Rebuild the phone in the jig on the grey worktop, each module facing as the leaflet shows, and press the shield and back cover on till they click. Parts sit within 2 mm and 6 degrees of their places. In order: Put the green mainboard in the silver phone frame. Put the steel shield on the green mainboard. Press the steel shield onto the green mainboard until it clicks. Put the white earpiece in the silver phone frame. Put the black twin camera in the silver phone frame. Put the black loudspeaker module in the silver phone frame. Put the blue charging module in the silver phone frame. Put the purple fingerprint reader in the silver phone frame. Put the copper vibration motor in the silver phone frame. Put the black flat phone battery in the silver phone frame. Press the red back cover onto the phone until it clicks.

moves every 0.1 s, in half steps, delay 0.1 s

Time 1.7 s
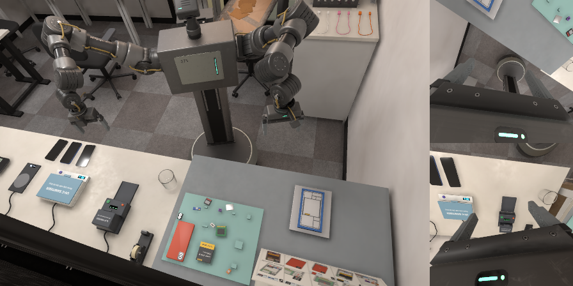C554 R333726439500600500600500504110e321639499 L534710404500600500400500496110e554638464

hold
B500500502
B502500508
B504500517
B506500526
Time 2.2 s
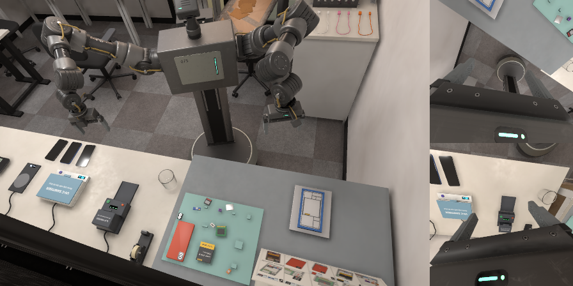C554 R335726436500600500600500506110e322639496 L537710405500600500400500494110e555638466

L504502498 B507500534
R504500498 B509500541
L503500502 B511500549
R503498499 B512501556
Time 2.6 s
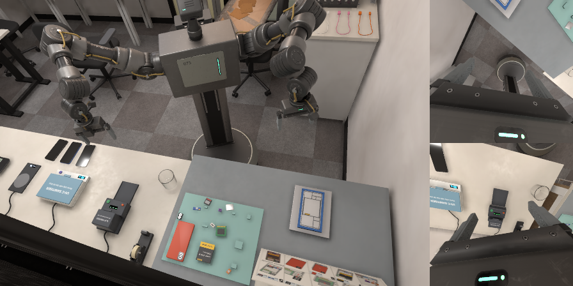C554 R348726419500600500598500517110e328639477 L553710412500600500402500483110e564638474

B514501562
B515501568
R504500498 L504502501 B516501572
B517501577
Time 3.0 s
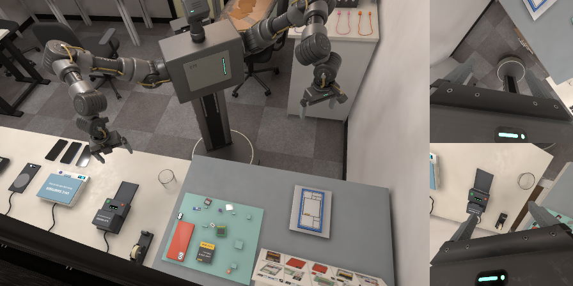C554 R371726398500600500594500534110e339639456 L573710425500600500406500466110e572638486

B518501581
B519502585
B519502587
B519502586
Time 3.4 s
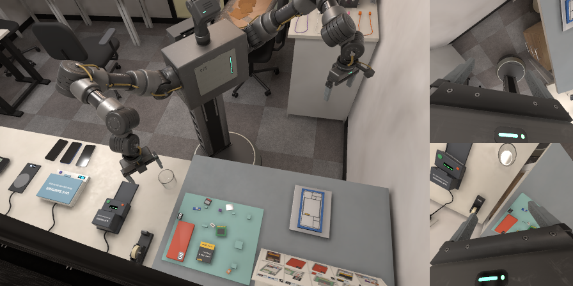C554 R408726375500600500584500555110e363639424 L599710449500600500416500445110e583638508

B519502586
B519502585
B519502585
B518502582
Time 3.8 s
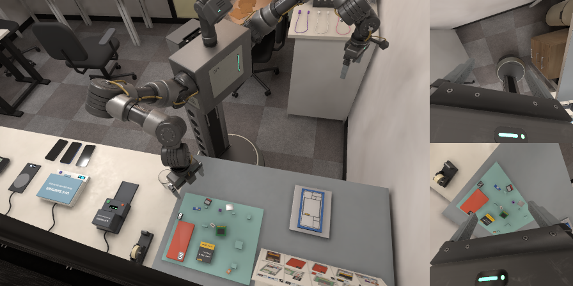C554 R452726361500600500567500574110e396638398 L618710481500600500433500426110e588638534

B518502579
B517502575
B516501570
B514501563
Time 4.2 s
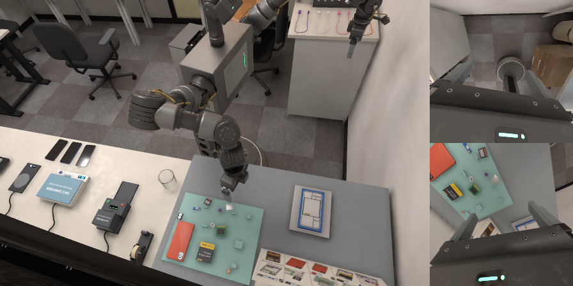C554 R494726358500600500549500587110e432638381 L629710512500600500451500413110e588638558

B513501560
B511501553
R497498501 L498498499 B510501545
B508501538
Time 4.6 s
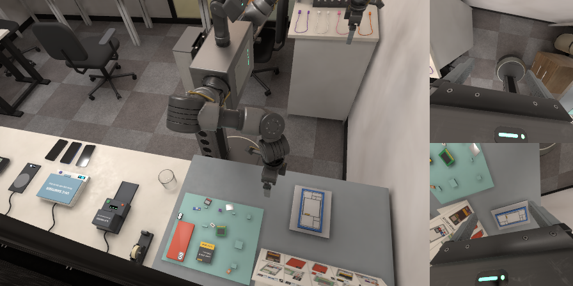C554 R524726362500600500534500594110e461638374 L632710536500600500466500406110e583638575

R496500499 B506501530
B504501521
B503501513
R497500498 L499500497
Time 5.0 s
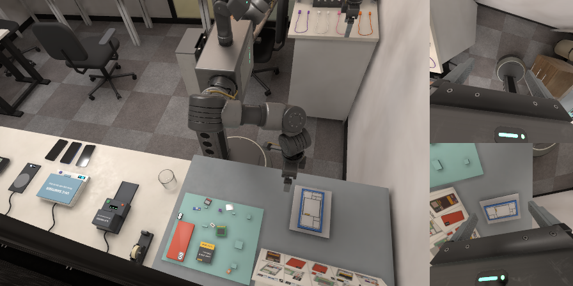C554 R538726366500600500526500596110e477639373 L632710548500600500474500404110e580638584

L499500497
L499500497
hold
hold
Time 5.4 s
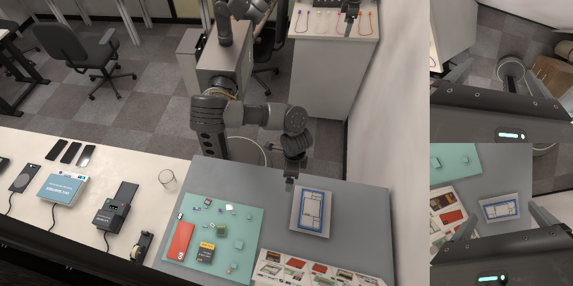C554 R538726366500600500526500597110e477639373 L632710548500600500474500403110e580638584

hold
R489506495 B500500500
R476514489500498500500
R459524482500496500500
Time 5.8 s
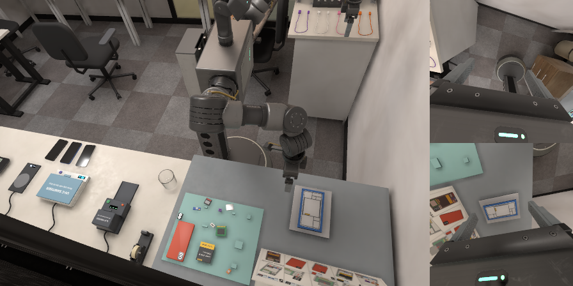C554 R537727365500600500526500597110e476639372 L632710548500600500474500403110e580638584

R446530476500496500500
R432540469500496500500
R420546465500494500500
R415550462500494500500
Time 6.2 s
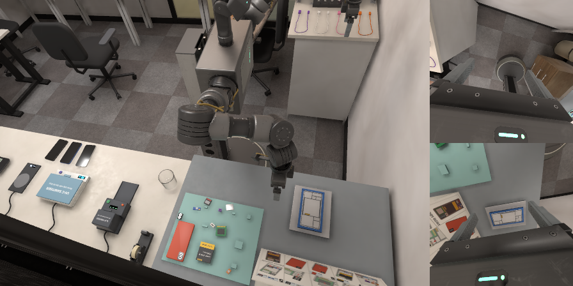C554 R525734360500600500523500597110e467645368 L632710548500600500474500403110e580638584

R413550461500494500500
R413550461499494502500
R412550462499494502500e435528504
R412548462499494502500
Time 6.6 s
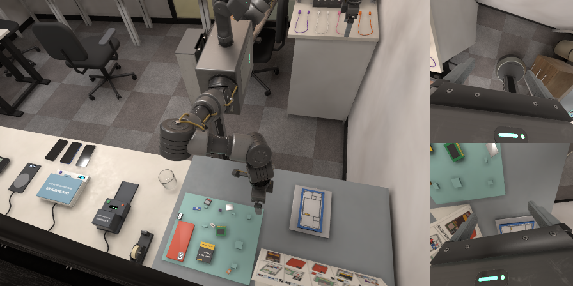C554 R508744352500600500519500598110e451655365 L631710548500600500474500403110e580638584

R413548461499494502500
R413548461499494502500
R411550460499494502500
R411550460498494499500
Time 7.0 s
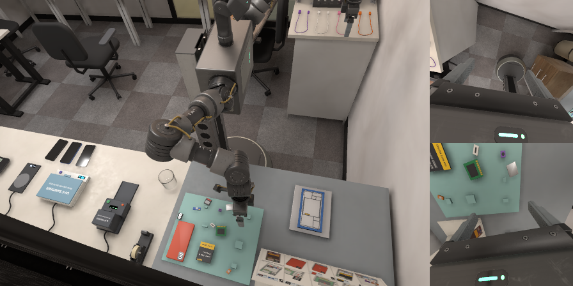C554 R488755344500600500514500599110e438659368 L632710548500600500474500403110e580638584

R416548463498494499500
R426542467
R437534472499496502500
R452526478
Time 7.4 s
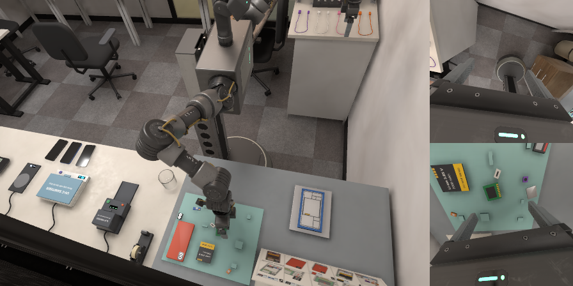C554 R474763338501600500511500599110e433661370 L631710548500600500474500403110e580638584

R467518485
R483510493500498500500
hold
hold
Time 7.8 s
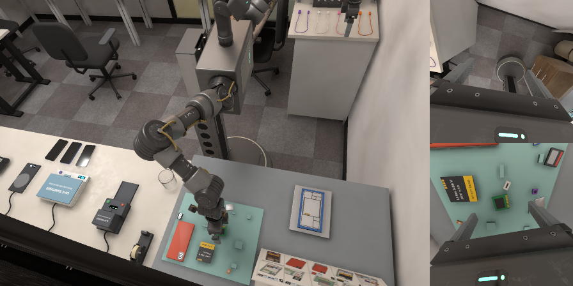C554 R468767335500600500509500600110e431662371 L632710548500600500474500403110e580638584

hold
R500500500
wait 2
R500504500500500500460
R500510500500500500460
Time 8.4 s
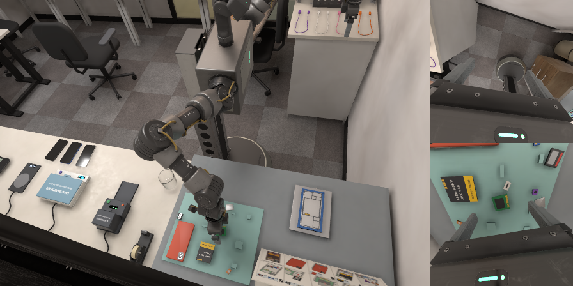C554 R468767335500600500509500600110e431662371 L632710548500600500474500403110e580638584

R500520500500500500460
R501526498500500500460
R501528498500500500460
R502528501
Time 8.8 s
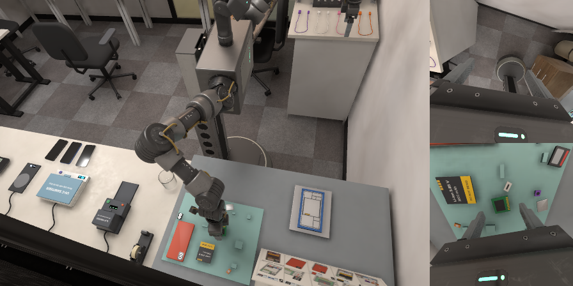C554 R468771335500600500509500600067e431664369 L632710548500600500474500403110e580638584

R502528501
R500526500
R500522500
R500516500
